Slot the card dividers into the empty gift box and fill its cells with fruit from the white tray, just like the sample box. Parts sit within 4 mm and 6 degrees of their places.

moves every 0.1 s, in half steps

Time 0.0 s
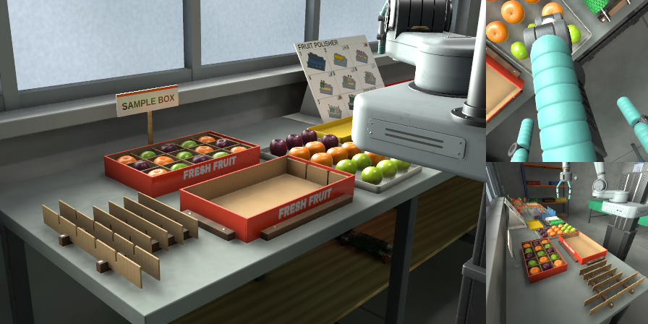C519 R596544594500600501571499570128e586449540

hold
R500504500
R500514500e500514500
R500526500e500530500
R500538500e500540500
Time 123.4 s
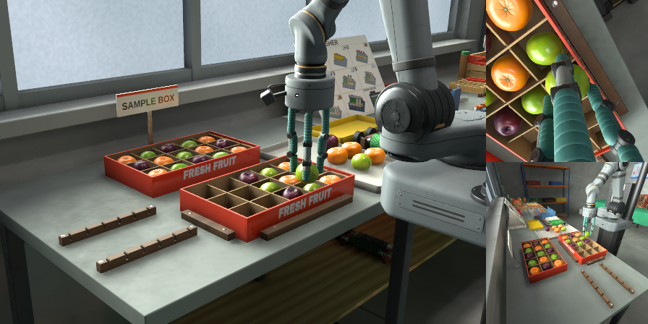C519 R533598530501600501579500438048e562485496

R429502444498508502500
R436506451500508502500
R446514456500506502500
R461526469498504502500
R474536482
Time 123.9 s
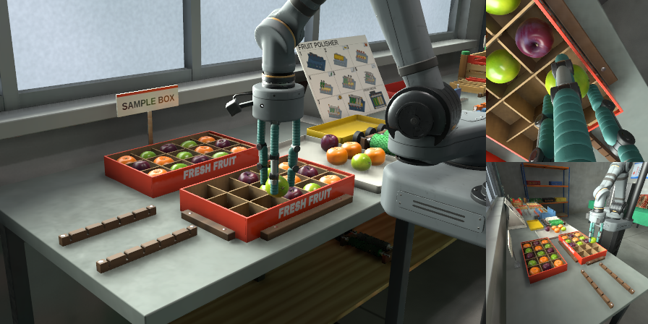C519 R518600518501600501575500434048e554488493

R490536495498502502500
R498530498
R500516500
hold
hold
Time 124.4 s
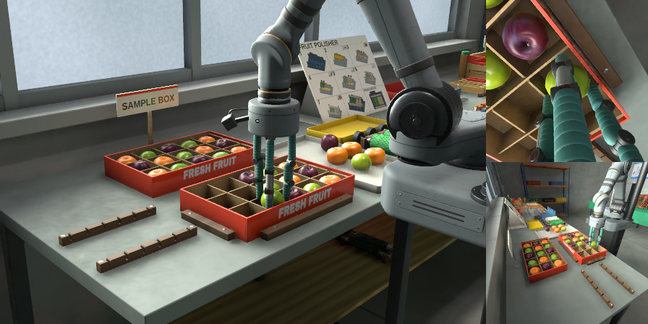C519 R516608516500600500574500433048e550490495

hold
hold
R498500500
hold
R498500500500500500504
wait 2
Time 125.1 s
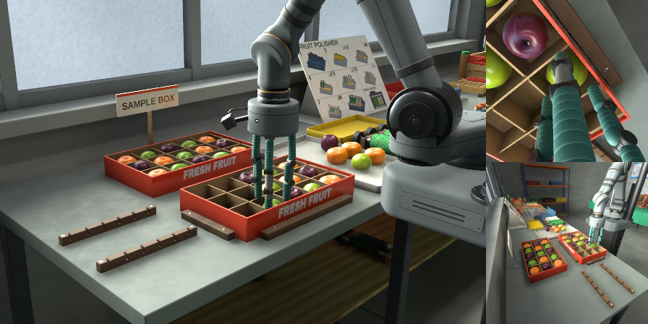C519 R516608516500600500574500433053e550490495

hold
R502496502
R504476504500498500500
R511456513500496500513
R529458536500488500500
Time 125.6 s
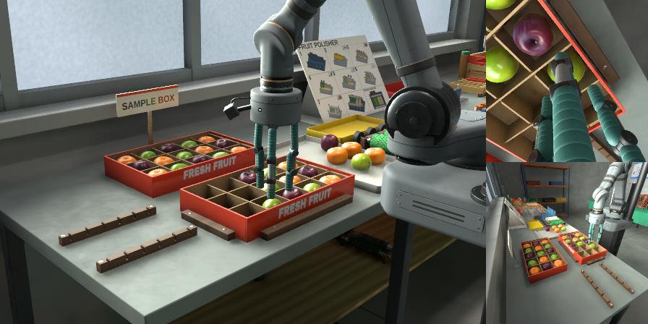C519 R517603518500600500575500434053e553488494

R549472560500482500500
R560486577500478500500
R567496581500478498500
R567500581500478498500
R567502581500476498500e513502539
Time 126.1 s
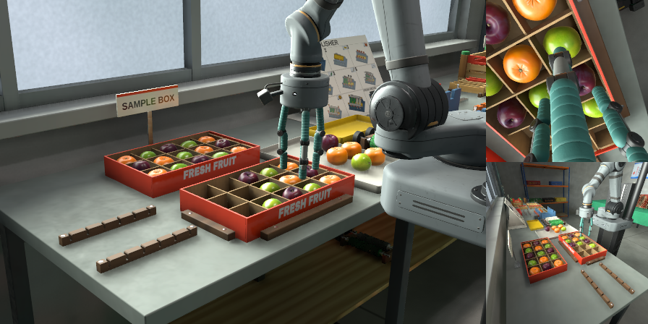C519 R535599539499600500588500452066e561485502

R567500581500476500500
R567500579502476500500
R565500583502476498500
R565502583500476498500
R567500581500476498500
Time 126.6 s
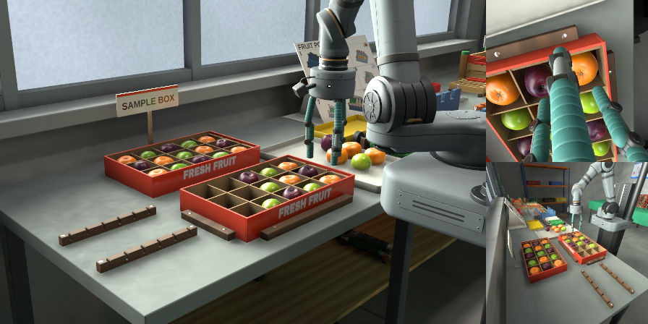C519 R551599559499600499595500470066e564486516

R567500581502476500500
R567500581502476500500
R565500581502476500500
R565500581502476500500
R567500581502478500500
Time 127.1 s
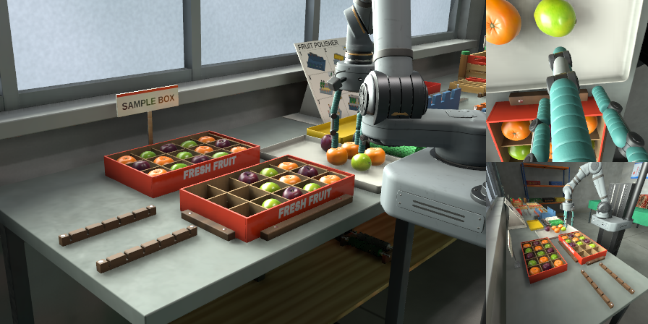C519 R571599583499600500600501495066e570488534

R567502581502478500500
R567504581500476500500
R560508577500478498500
R556512570502480500500
R545514555502486500500
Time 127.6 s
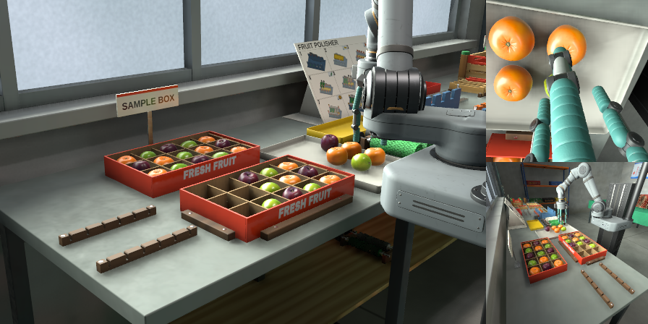C519 R588601603500600499599500515066e579493553

R535514541502492500500e519522535
R518508525
R505502508
hold
hold
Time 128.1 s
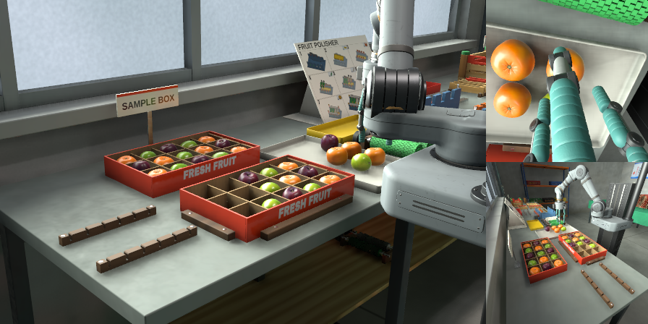C519 R592602607500600500599500517066e582496559

hold
R500512500500510500500
R500524500500520500500
R500536500500516500500
R500540498
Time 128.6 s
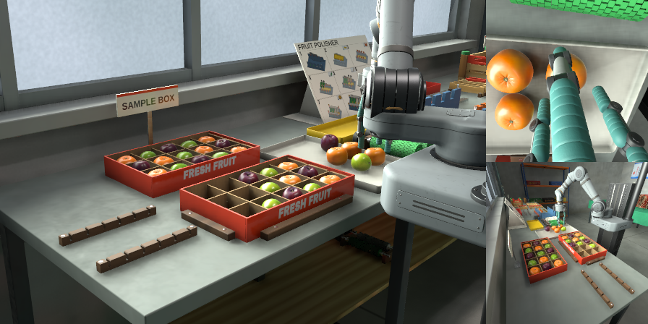C519 R592608607500600500600500507066e582498560

R500540498
R500532500
R500518500
hold
hold
